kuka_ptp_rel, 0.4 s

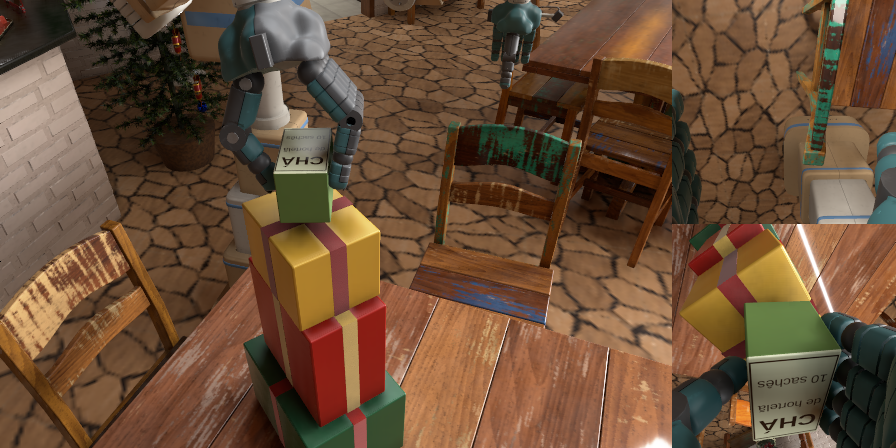R joints 34 86 56 68 -98 -45, 457 -796 1304, 25 -17 -95, 93 31 19, 57, tips 0 -44 180, 43 39 184, 14 39 184, -14 39 184, -43 39 184. L joints 50 14 60 16 -108 98, 653 242 1028, 0 0 -100, 0 -100 0, 156, tips 0 97 180, 43 -93 183, 14 -93 183, -14 -93 183, -43 -93 183. Torso joints 671. Camera 675 -1293 1636, -27 74 -62, 95 31 -5

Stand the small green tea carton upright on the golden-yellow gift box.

R: PTP_REL {A1 -4.22, A2 0.37, A3 1.65, A4 2.60, A5 2.85, A6 1.23}
R: GRIP(42.6)
